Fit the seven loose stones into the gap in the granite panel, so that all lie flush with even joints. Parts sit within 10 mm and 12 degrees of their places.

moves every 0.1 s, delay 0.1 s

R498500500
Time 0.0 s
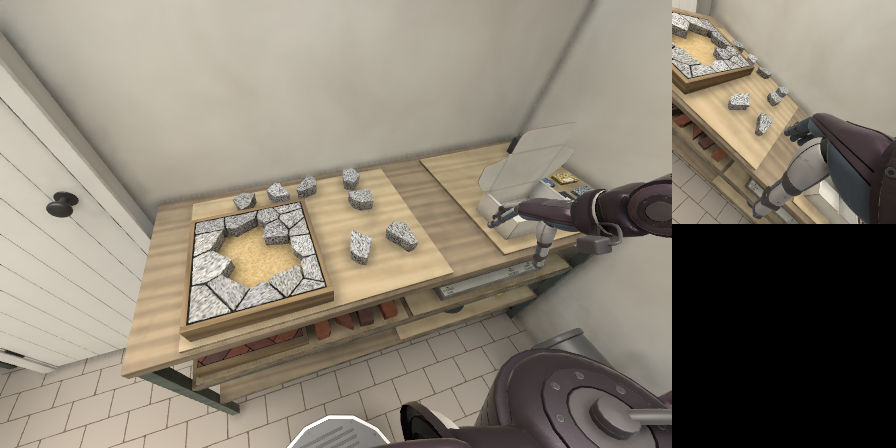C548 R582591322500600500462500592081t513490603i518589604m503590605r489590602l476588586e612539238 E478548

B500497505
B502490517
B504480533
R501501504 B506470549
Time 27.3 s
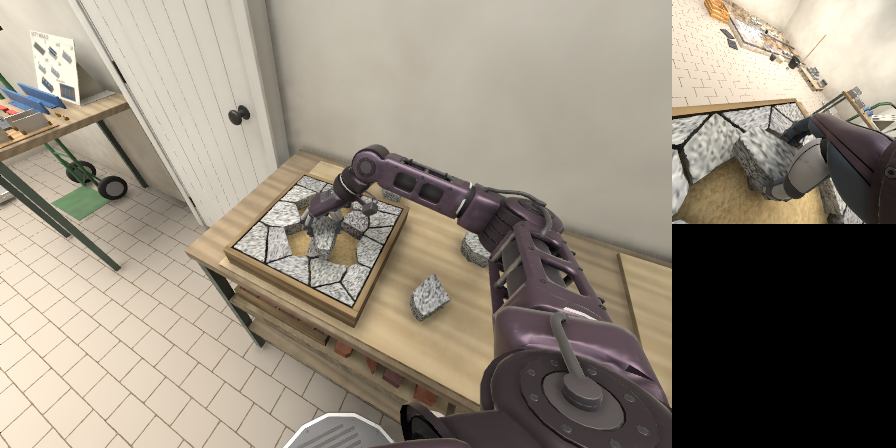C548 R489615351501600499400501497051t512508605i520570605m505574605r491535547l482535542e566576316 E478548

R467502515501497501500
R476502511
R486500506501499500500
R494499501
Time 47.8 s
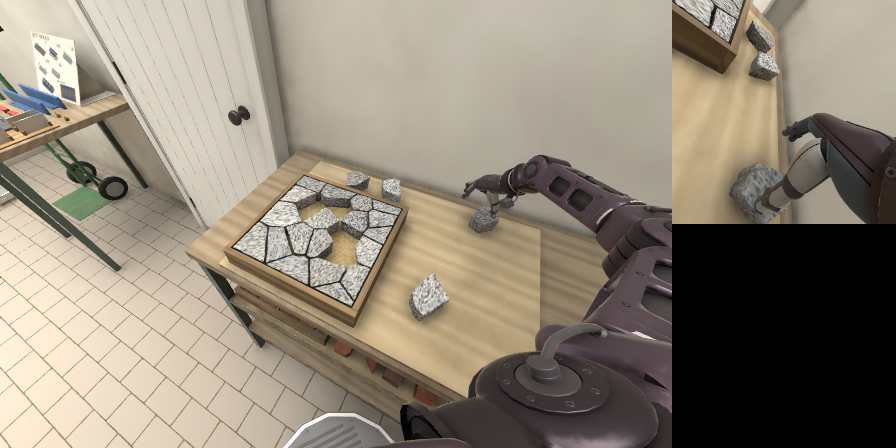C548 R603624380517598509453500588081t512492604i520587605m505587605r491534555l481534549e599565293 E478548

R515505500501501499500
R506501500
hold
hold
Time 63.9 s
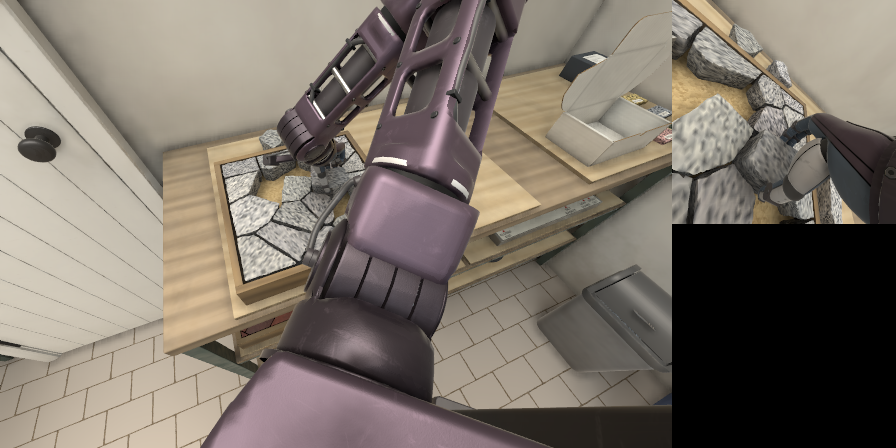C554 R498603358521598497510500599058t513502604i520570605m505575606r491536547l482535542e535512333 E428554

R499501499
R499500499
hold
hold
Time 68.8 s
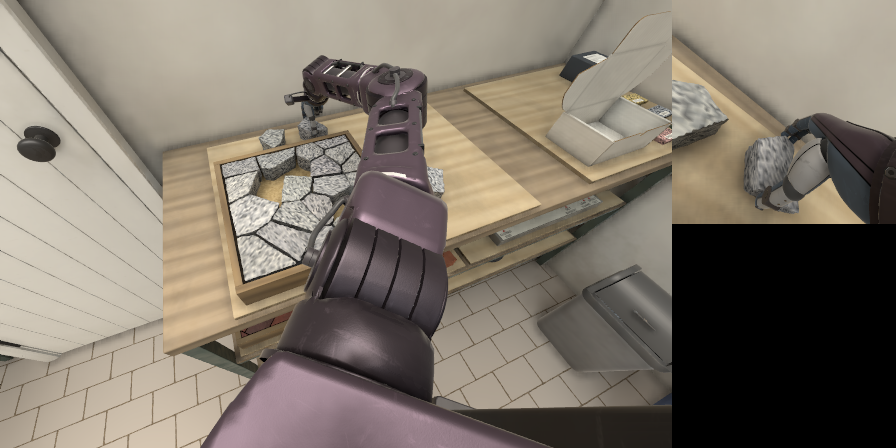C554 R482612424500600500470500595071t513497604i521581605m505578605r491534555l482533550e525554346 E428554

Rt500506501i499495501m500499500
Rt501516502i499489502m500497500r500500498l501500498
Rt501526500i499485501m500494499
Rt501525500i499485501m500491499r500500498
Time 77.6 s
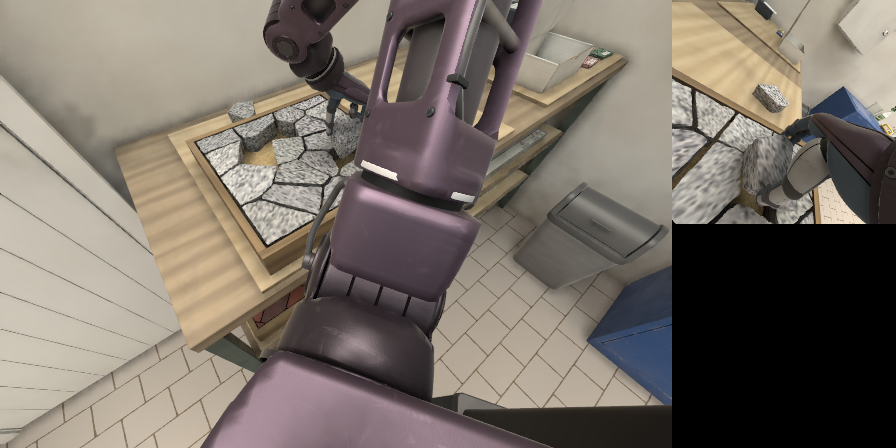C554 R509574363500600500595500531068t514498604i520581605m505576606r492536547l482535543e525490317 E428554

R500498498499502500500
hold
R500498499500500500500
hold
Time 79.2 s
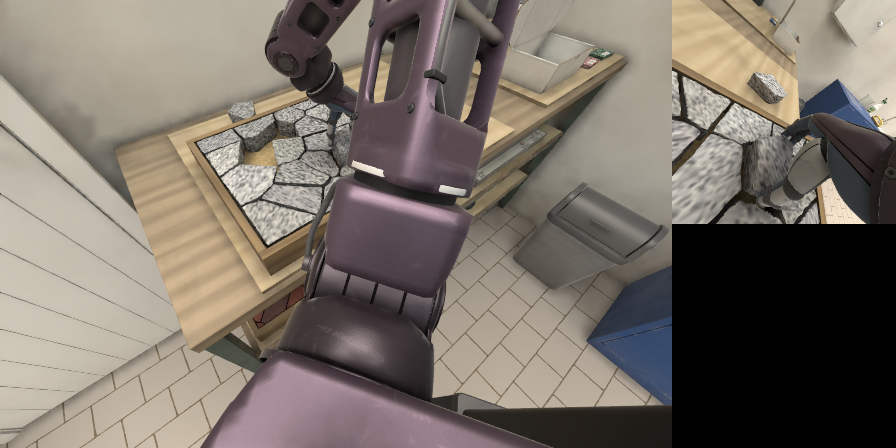C554 R509580362501600497596500529068t512498604i520581605m505576606r492536547l482535543e523492321 E428554

R500504499500499500500
R500504499
R499503498
R499503498
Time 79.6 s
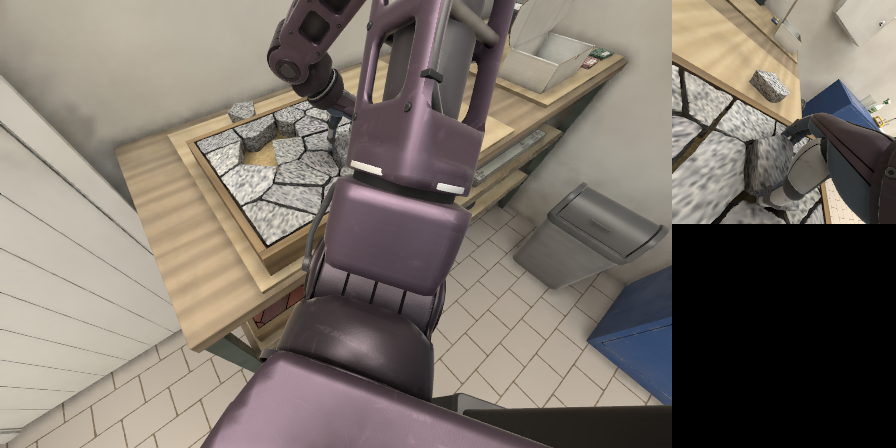C554 R509583362501600497595500530068t512498604i520581605m505576606r492536547l482535543e523493322 E428554

R499503499
R500503499
R500502499
hold
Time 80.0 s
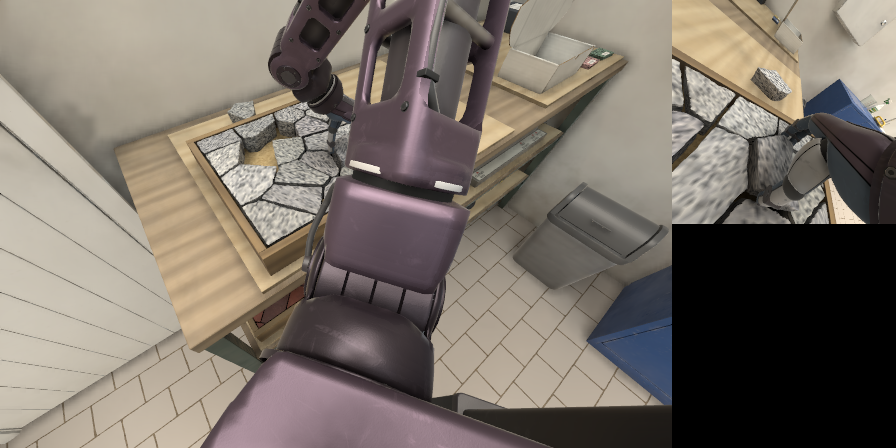C554 R509585362501600497595500530068t512498604i520581605m505576606r492536547l482535543e522494323 E428554

hold
Rt501517501i499488501m500494500
R500497499t500506501i500496501m500498500
Rt500499500i500501500m500501500
R499497499t500497500i500503500m500503500
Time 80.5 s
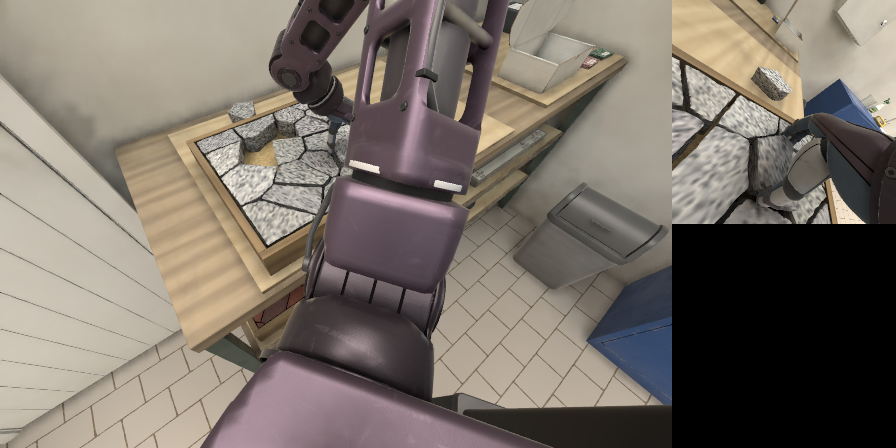C554 R509585362502600497595499530069t512497604i521581605m505577606r492536547l482535543e522494323 E428554

R499497499t500496500i500504500m500505500
R499497499t500493499i500506500m500512500r500500503l500500502
R500494499t501495499i499505499r500499503l500499502
R499490500500499500500r500500504l501498505
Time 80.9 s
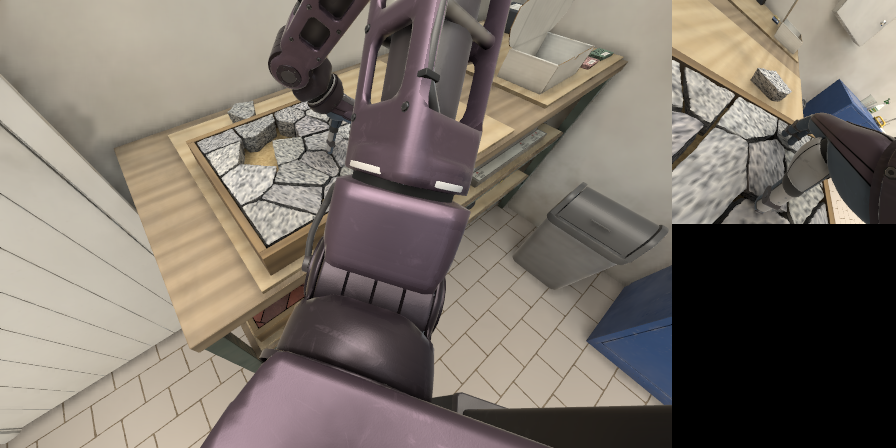C554 R509584362501600497595500530080t512492604i521587605m505583606r492536548l482535543e522494323 E428554

R493488503500493500500r500500503l500499503
R485489508500485500500r500500503
R477493514500477500500l500500501
R471498518500472500500r500500502l500500501
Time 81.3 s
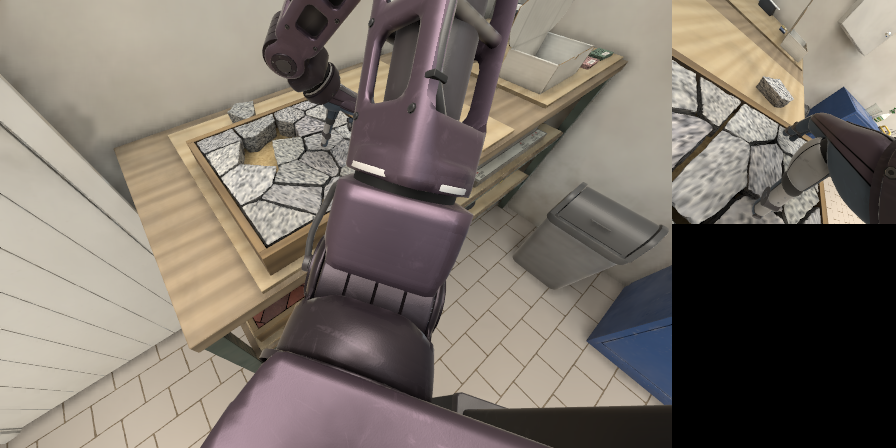C554 R505579365502600497590500544081t513489603i520588605m505589606r492535552l481533547e523493321 E428554

R467500520500468500500
R465500521500465501500r500500501l500500501e505513511
R465500521500465501500r500499502l501500502e511518514
R465500521500465501500
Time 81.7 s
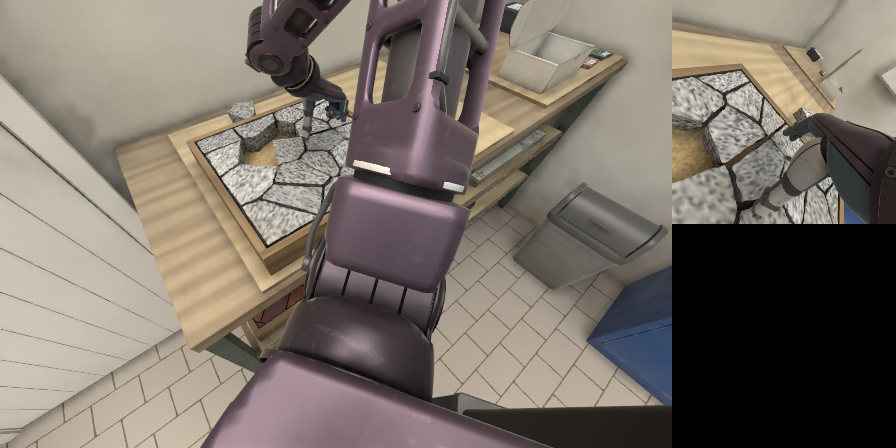C554 R493579373503600497565500576081t513489603i520588605m505589606r492535554l481533548e523495324 E428554

R465500522500464501500r500499501
R465499522500464501500
R465500522500464501500
R465500521500465501500
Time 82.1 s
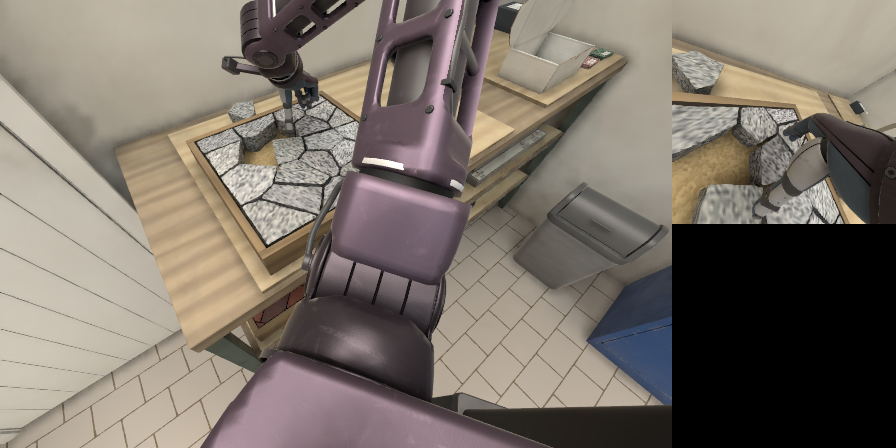C554 R477579383503600498513501599081t513489603i520588605m505589606r492534555l482533550e526505331 E428554

R465500522500465501500
R465500522500464502500
R464500522500464502500e496533519
R465500521500465502500e491538520
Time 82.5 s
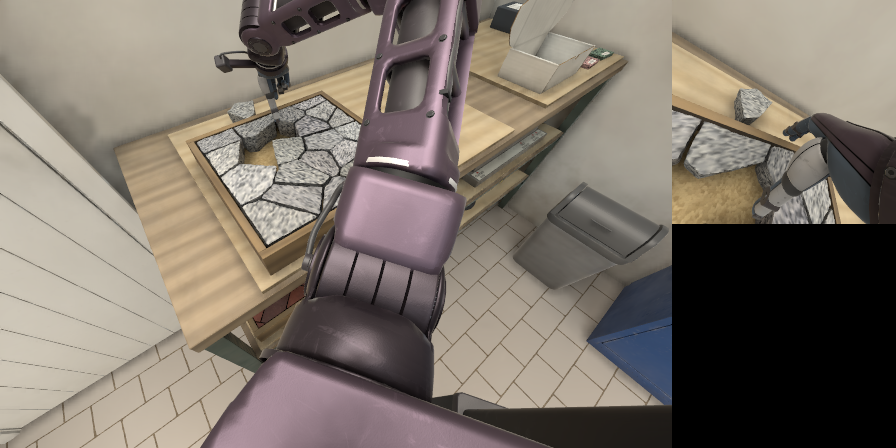C554 R464579391503600499469502595081t513489603i520588605m505589606r492534555l482533550e526513336 E428554

R467502519500467501500e486541520
R470504518500470502500e480537517
R474506517500472502500e472526512
R477508516500474502500
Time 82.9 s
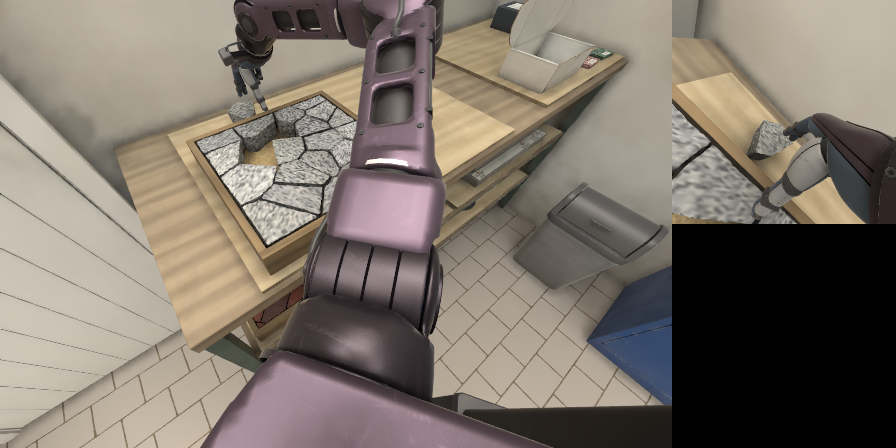C554 R449580401502600500425502566081t513489603i520588605m505589606r492534555l482533550e517529345 E428554

R478509514500478501500
R482508511500482501500
R487506506500487502500
R494503501
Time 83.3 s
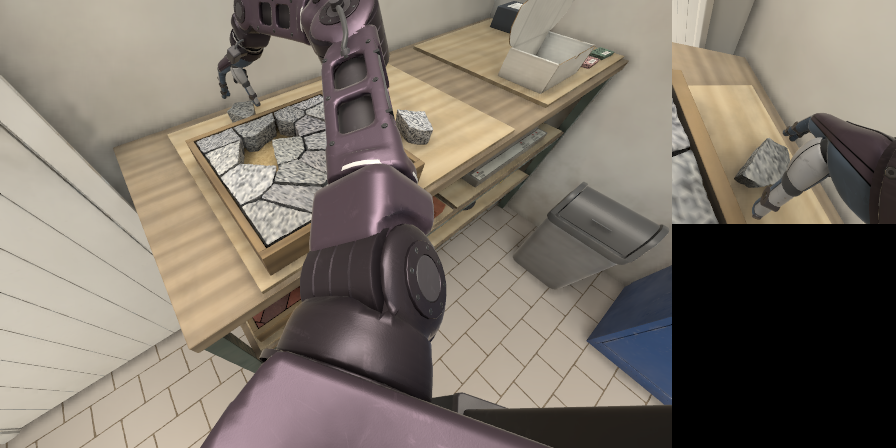C554 R441583407501600499409501541081t513489603i520588605m505589606r492534555l482533550e502535346 E428554

R499500499
hold
hold
hold
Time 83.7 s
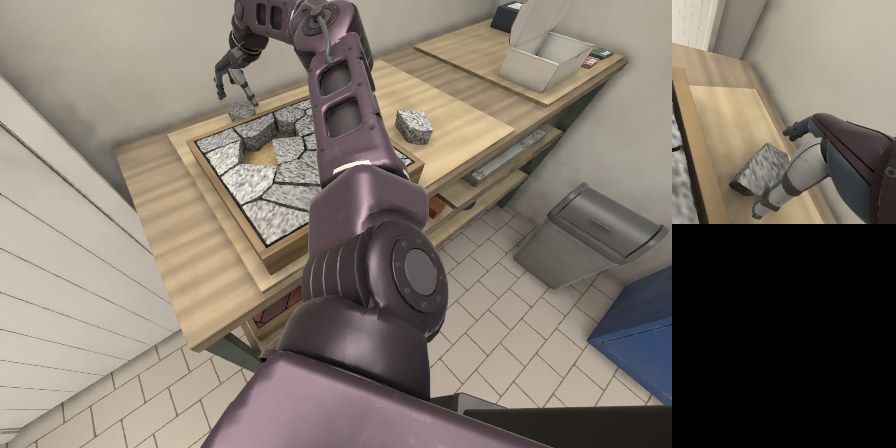C554 R440583407499600499408500539081t513489603i520588605m505589606r492534555l482533550e501535346 E428554

hold
hold
R502499498
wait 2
R500499498
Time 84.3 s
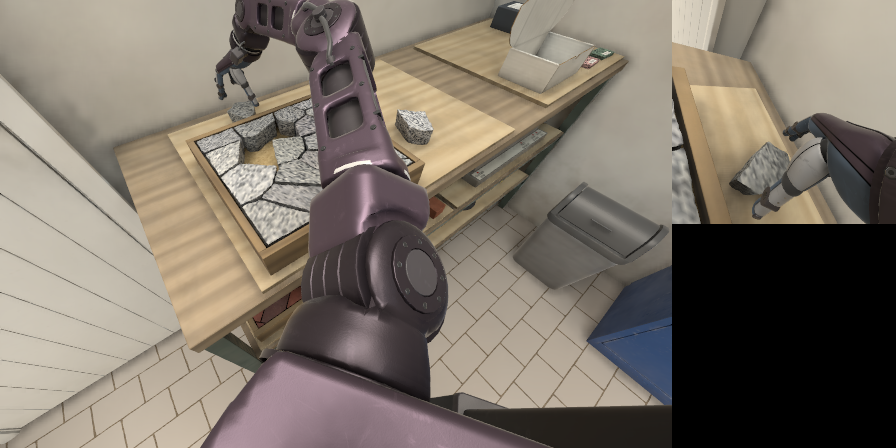C554 R441583407500600499408500539081t513489603i520588605m505589606r492534555l482533550e502535346 E428554

hold
Rt500502500i501500500m501498499
R500505498t500505502i500497501m501498500
R500512499t500501501i501500500
R500516500i500501500
R500515500501500500500
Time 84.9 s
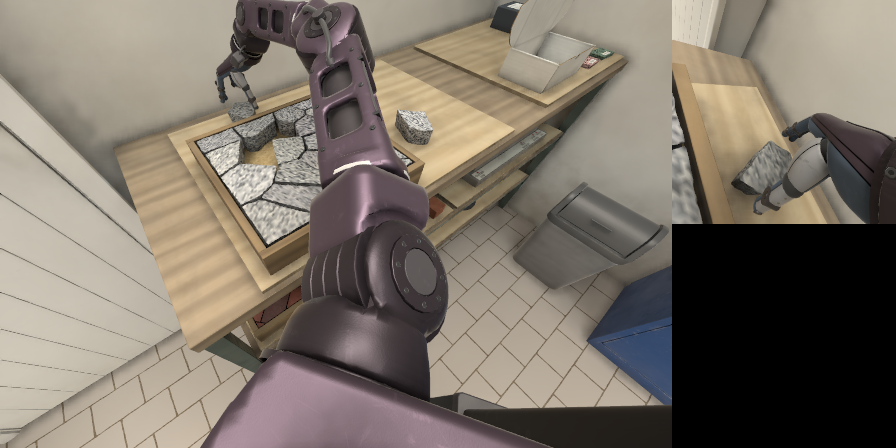C554 R440587407500600499408500539081t513491604i520586605m506588606r492534555l482533550e501537347 E428554

R500511498
R501507498
hold
hold
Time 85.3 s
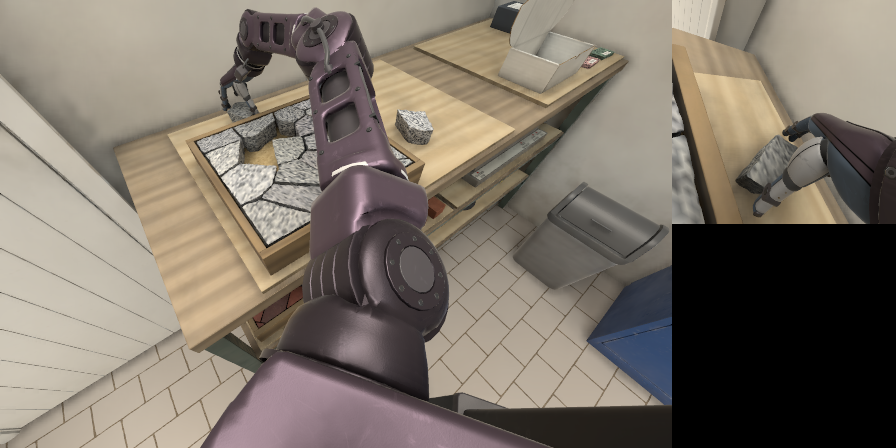C554 R440591407500600500408500539081t513491603i520587605m506588606r492534555l482533550e501538347 E428554

hold
Rt500510501i500490500m500492499
Rt500512501i500488500m500489499
Ri500489500m500489500
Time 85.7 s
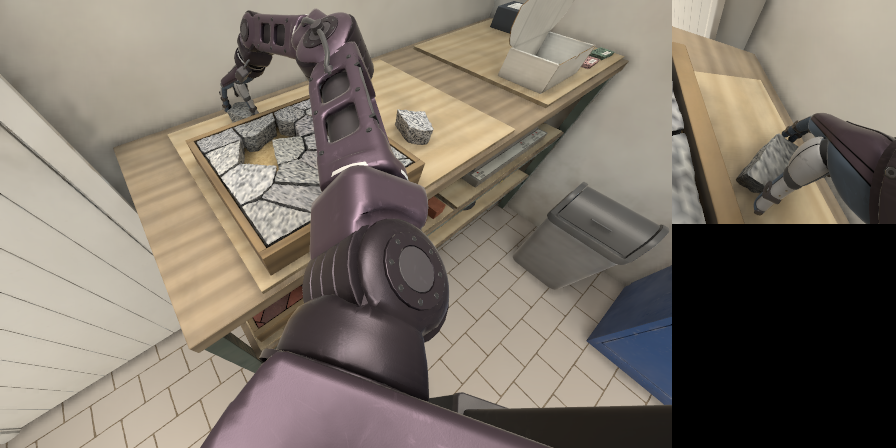C554 R440591408500600500408500539071t513497605i520579605m506581605r492534555l482533550e501538347 E428554

Rt500499500i499500500m500499500
R500499498t499503501i499496501m499495500r500500499l500500499
Rt500514502i499493501m499493500r500500497l500500498
Rt500520502i500491501m500491500
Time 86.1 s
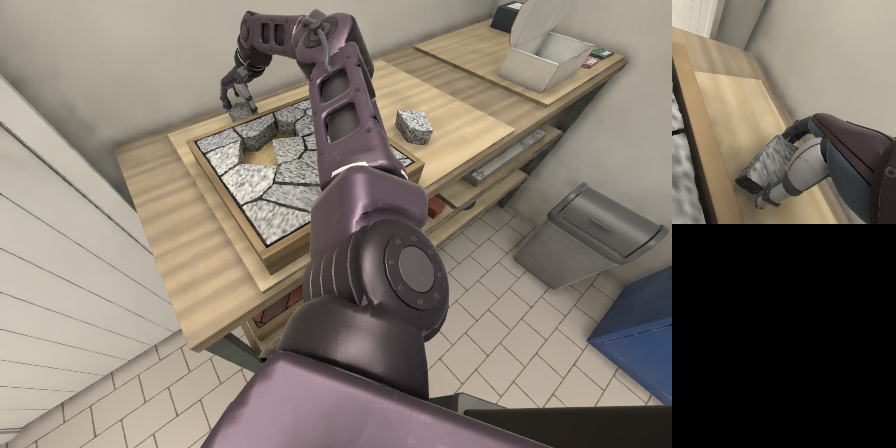C554 R440591408499600500408499539069t513496605i519578606m505579605r492534555l482533549e501538347 E428554

Rl500500498
R500496498t500520501i500489500m500489499r500500498l501500498
R500488498r500500498
R500479498r500500498l500500498
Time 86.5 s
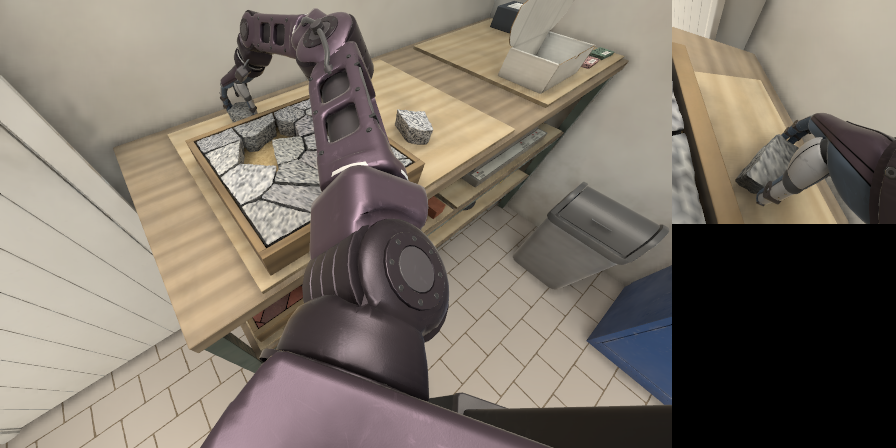C554 R441590407500600500408500539067t513499606i520577606m505579605r492534552l483533547e501538346 E428554

R500472497t501519501r500500498l500500498
R501469497
R501469498r500500498l500501498
R501472498
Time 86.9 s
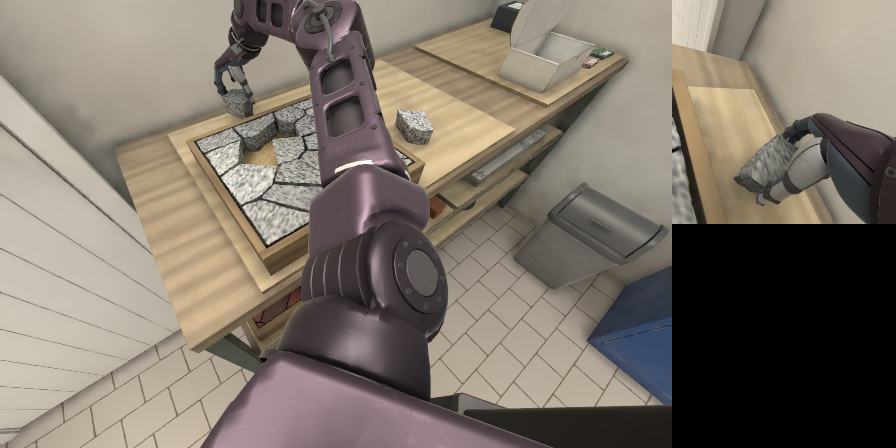C554 R440579407499600500408500539067t513499606i520577605m505579605r492534549l482533544e501533346 E428554

R500477498
R502481496500503499500i499489500m500489499r499501499l500501499
R506486492500509499500
R511491488500516500500
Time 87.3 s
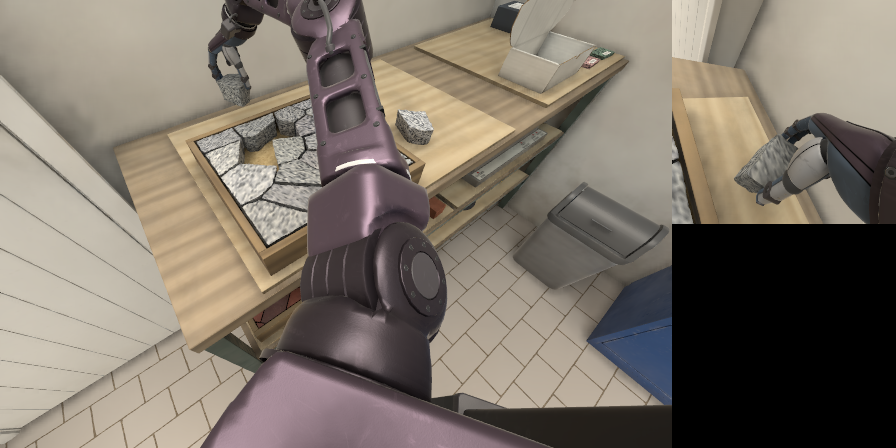C554 R442572406501600500410501544066t513499606i520577605m505579605r491534548l482535543e504529345 E428554

R515495484501522501500
R517497480501527500500t500519501r500501499e537485494
R518497477500531500500e529478490
R519496477500533500500e519472487
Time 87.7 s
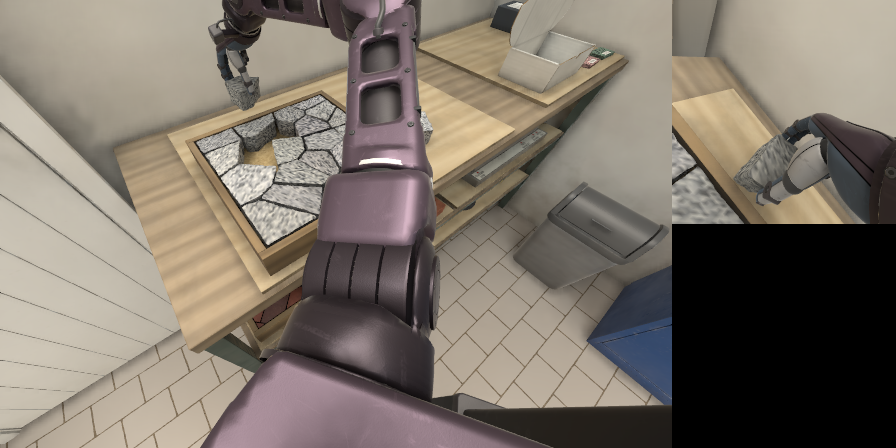C554 R447572400501600500428500570067t513499606i520577605m505579605r491535547l482535543e515526344 E428554

R520497478500533501500e511469485
R520497479500533500500
R520497479500533500500
R519498478500533500500
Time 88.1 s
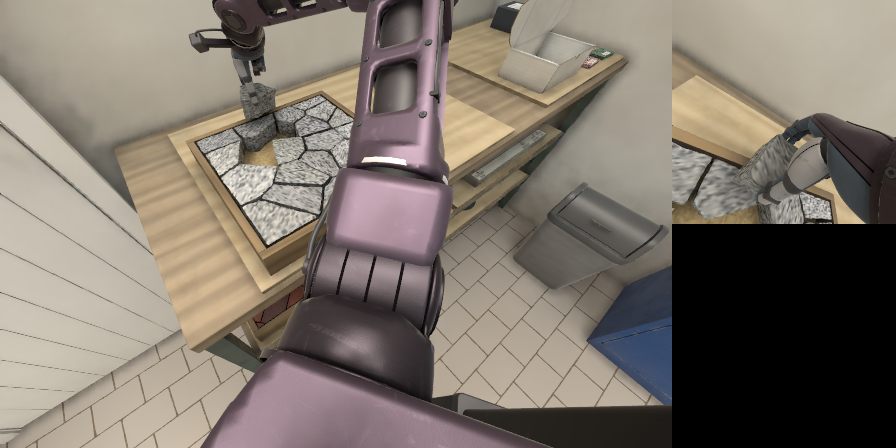C554 R456572391500600500474500596067t513499606i520577605m505578605r491535547l482535543e520510336 E428554

R519499478500532500500
R519500479500532500500
R517502481500529500500
R514503484500524500500e488490494
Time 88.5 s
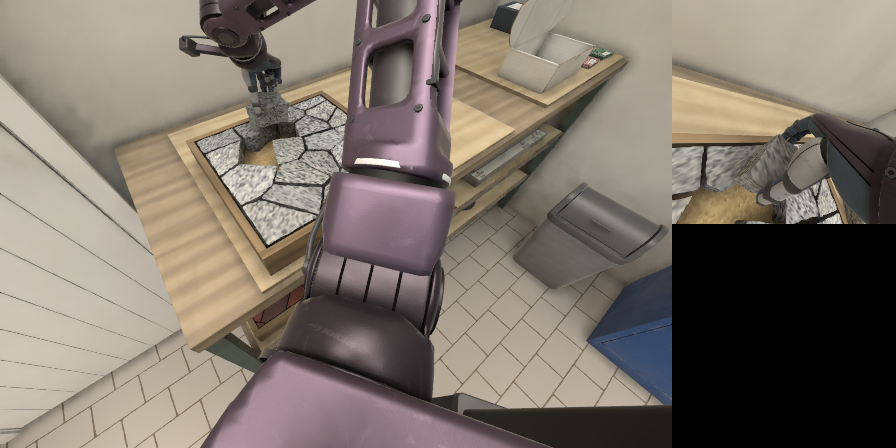C554 R463572384500600501513499599067t513499606i520577605m505578605r491535547l482535543e518504332 E428554

R510502488499518500500e490493496
R506501491499512500500
hold
hold
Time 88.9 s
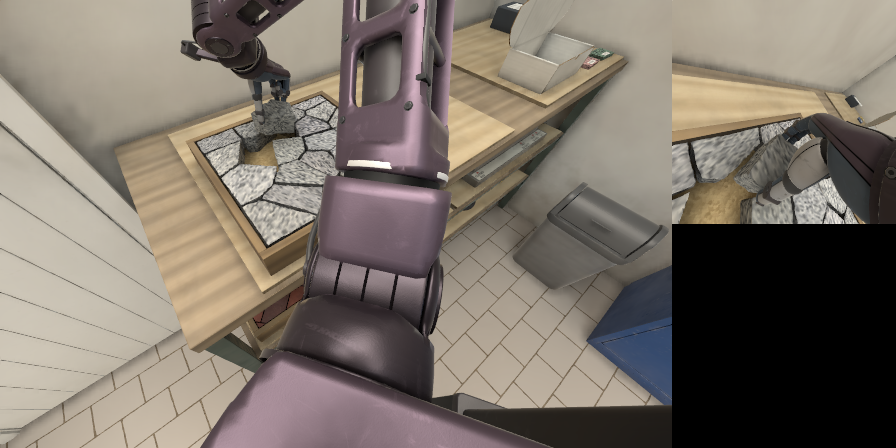C554 R467574379500600500536500593067t513499606i520577605m505578605r491535547l482535543e515501330 E428554

hold
hold
hold
hold
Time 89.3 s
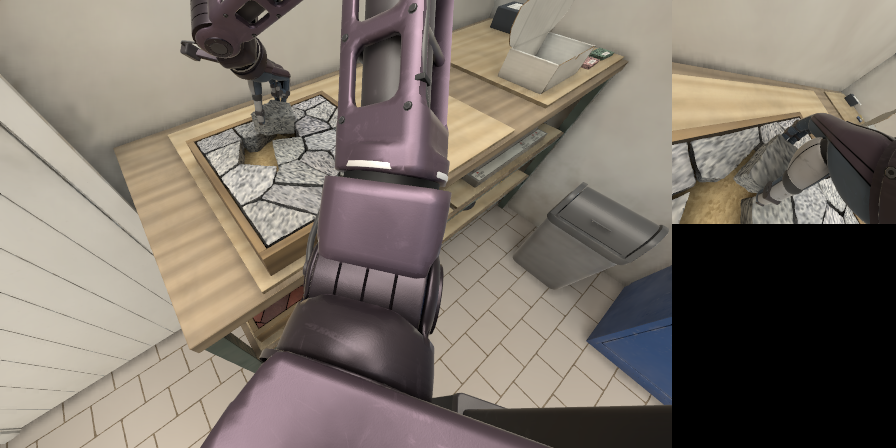C554 R467574379500600500536500593067t513499606i520577605m505578605r491535547l482535543e515501330 E428554

hold
R499498499500500499500
R500499500500499497500
R500500500500499495500
R500500500500498495500
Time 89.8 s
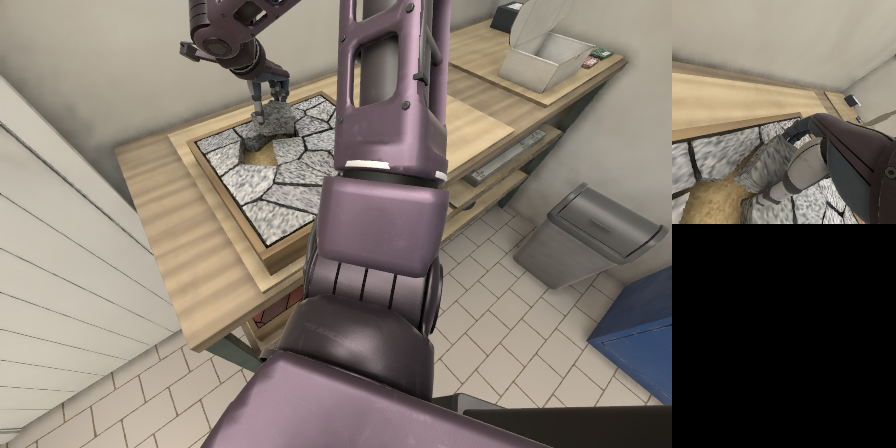C554 R467575380503600500535499594067t513499606i520577605m505578605r491535547l482535543e513501330 E428554

R500501500500498495500
R501502500
R501503499
R500504498
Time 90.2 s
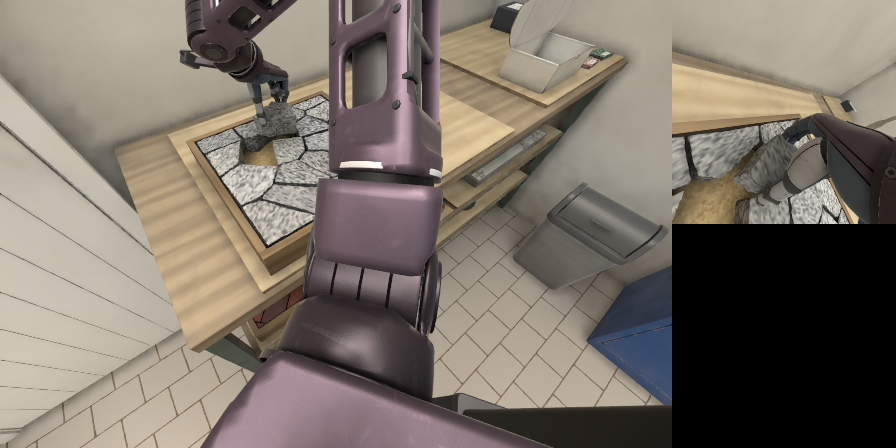C554 R467576380508600500533498594067t513499606i520577605m505578605r491535547l482535543e511501331 E428554

R500503498
R500503499
R500503499t499518501r500501500
R500504499
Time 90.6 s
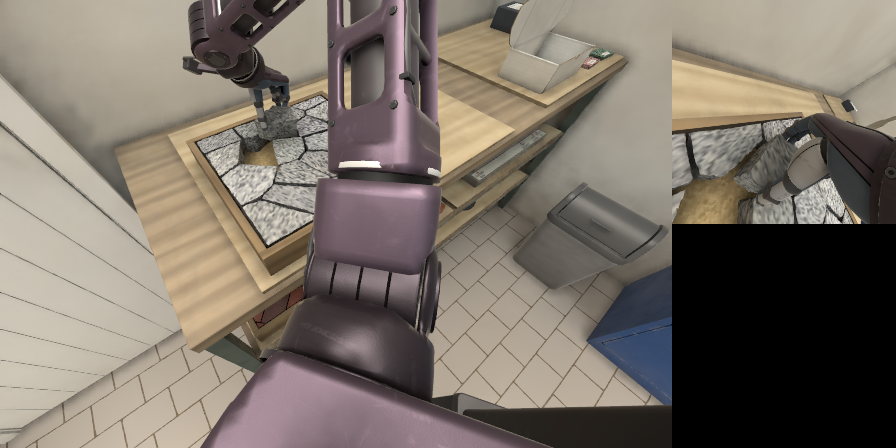C554 R467578380508600500533498594067t513499606i520577605m505578605r491535547l482535543e511502332 E428554

R500503498
R500503498
R500503499
R500504499500499500500
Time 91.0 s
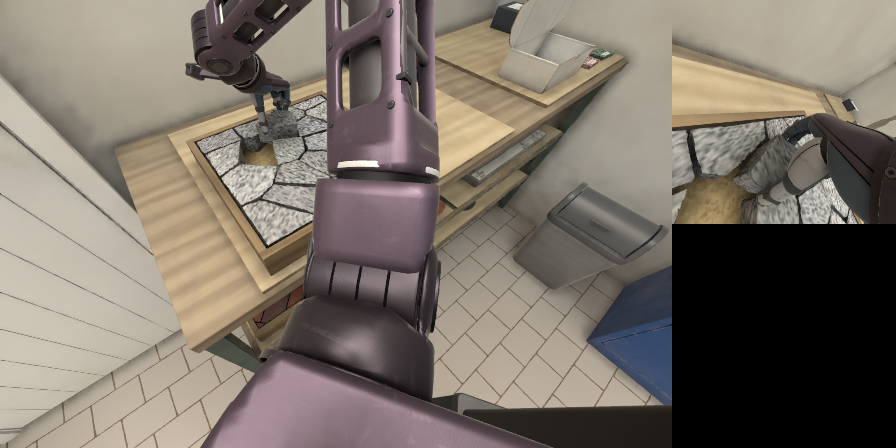C554 R467580380508600500533498594067t513498605i520577605m505578605r492536547l482535543e510503332 E428554

R500503499
R500503499
R500503499
R500503499
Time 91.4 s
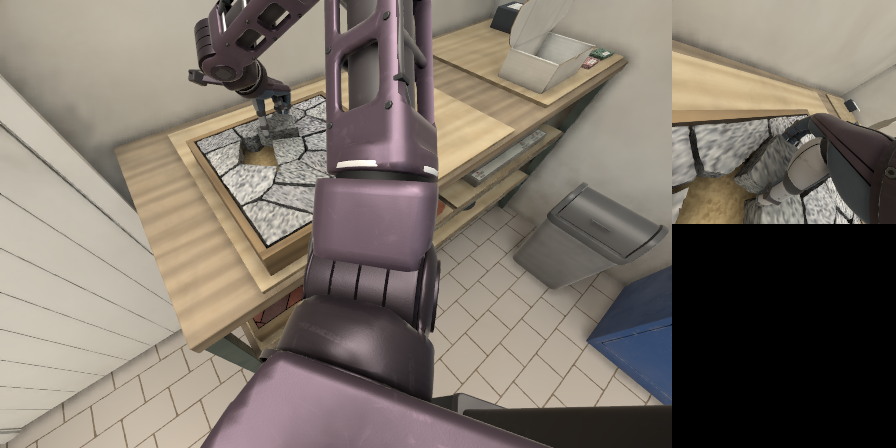C554 R467583380508600499532498595067t513498605i520577605m505578605r492536547l482535543e510504333 E428554

R501503499
hold
hold
hold
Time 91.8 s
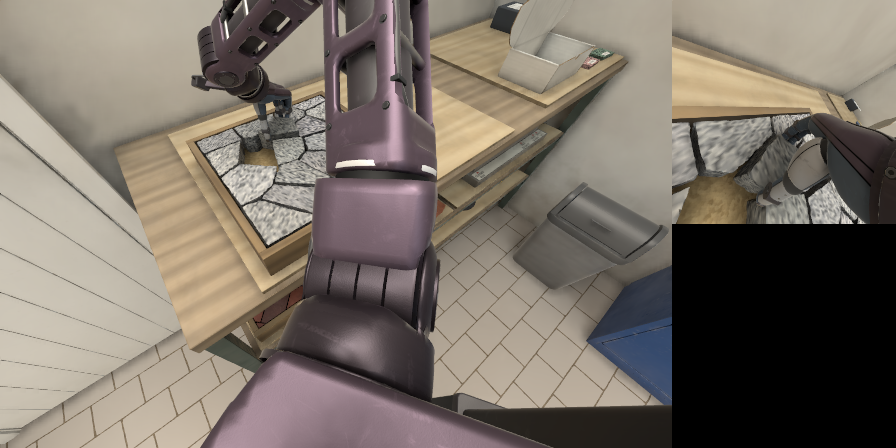C554 R468585381508600500532498595067t513498605i520577605m505578605r492536547l482535543e509505334 E428554

Rt500511502i499493501m500494500
R500497498t500502500i500499500m500499500
R500496498t500499500i500502500m500502500
Rt500497500i500504500m500504500
